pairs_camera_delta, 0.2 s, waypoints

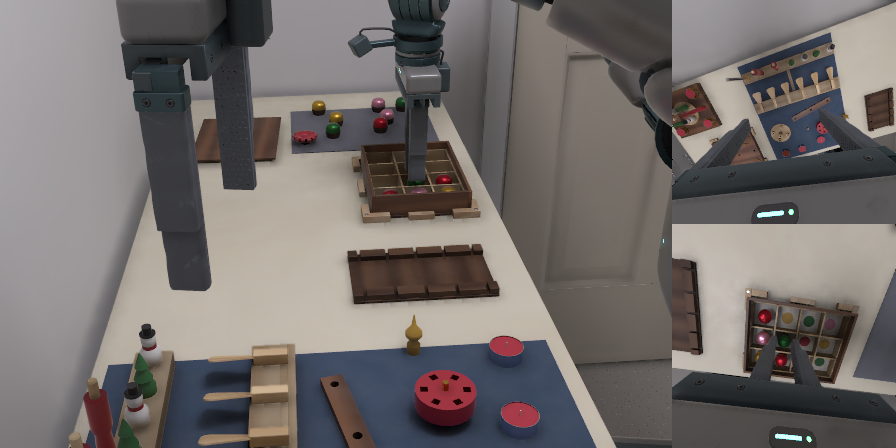R 119 -86 1232, 2 88 48, -6 -48 88, 27. L -81 -5 558, 3 88 48, 12 -48 87, 128. Base. Camera 563, -3 -88 -48

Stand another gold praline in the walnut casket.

R: position x=-4 y=-26 z=-2 rotation rx=+0.0 ry=+0.0 rz=+0.1 | L: position x=+0 y=+0 z=+0 rotation rx=+0.0 ry=+0.0 rz=+0.1 | base forward=+0 left=+0 turn_left=+0.0
